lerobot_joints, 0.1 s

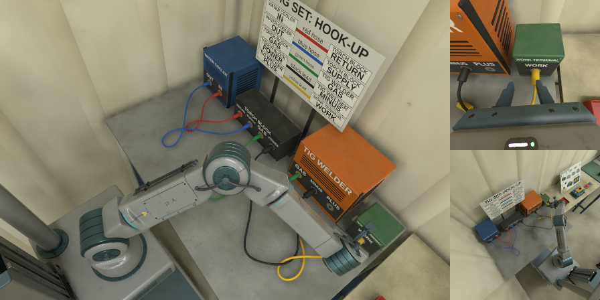R joints 23 52 -39 84 -93 -56 -103, 609 -430 964, 67 3 -74, 3 -100 -1, 46. Torso joints 528. Base. Camera 80 -389 1852, 41 41 -81, 75 -66 5
{"j1.pos": 23.2, "j2.pos": 51.5, "j3.pos": -39.5, "j4.pos": 84.2, "j5.pos": -92.8, "j6.pos": -56.3, "j7.pos": -102.7, "grip.pos": 42, "t1.pos": 528.4, "forward.pos": 0.0, "left.pos": 0.0, "turn_left.pos": 0.0}

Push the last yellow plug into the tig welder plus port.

{"j1.pos": 22.7, "j2.pos": 48.6, "j3.pos": -38.6, "j4.pos": 87.6, "j5.pos": -97.7, "j6.pos": -62.8, "j7.pos": -110.7, "grip.pos": 42, "t1.pos": 528.3, "forward.pos": 0.0, "left.pos": 0.0, "turn_left.pos": 0.0}
